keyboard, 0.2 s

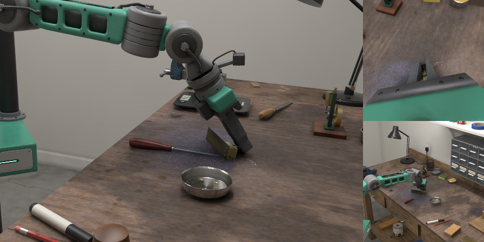R 152 313 841, 55 83 12, 30 -6 -95, 16. Camera 338, 2 31 95, 100 -6 0

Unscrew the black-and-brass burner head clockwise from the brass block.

> a1 w3 k8 q1 l2 x16
